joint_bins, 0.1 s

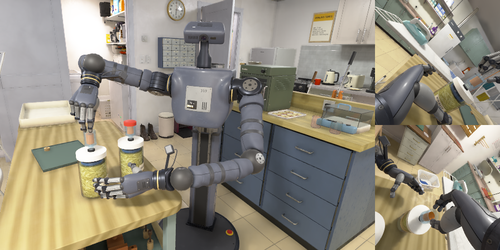R joints 120 59 -108 108 87 -61 24, 557 -246 251, 6 -9 -99, 90 43 1, 26, tips 15 25 124, 24 66 125, 6 66 125, -10 42 59, -22 41 54. L joints 43 12 -52 73 111 -28 17, 587 -140 118, -28 -96 -6, -96 28 2, 96, tips 15 20 118, 21 -114 120, 3 -114 121, -13 -115 117, -29 -112 97. Torso joints 685. Base. Camera 1146 287 502, -91 -29 -31, -32 95 4

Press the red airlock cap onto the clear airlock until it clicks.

128 128 128 128 128 128 128 67 128 128 128 128 128 128 128 128 128 128 128 128 128 129 130 128 128 128 128 128 128 128 255 128 128 128 128 128 128 128 128 128 128 128 128 128 128 128 128 128 128 128
